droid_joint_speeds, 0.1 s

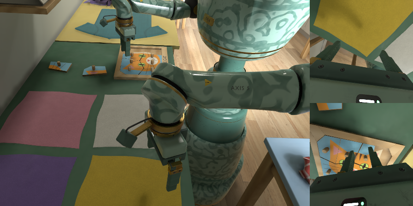R joints 3 -3 9 100 133 124 121, 355 -278 811, 0 -1 -100, 11 -99 1, 38. L joints 32 46 -42 87 84 -102 57, 438 351 864, -1 0 -100, 0 -100 0, 110. Torso joints 431. Base. Camera 581 631 1307, -30 -70 -65, -94 35 5

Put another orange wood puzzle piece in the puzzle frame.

[0.42, -0.04, -0.08, -0.52, -0.01, -0.14, 0.11, 0.66, 0.00, 0.00, 0.00, -0.01, -0.01, 0.01, -0.01, 0.00, 0.003, 0.000, 0.000, 0.00]
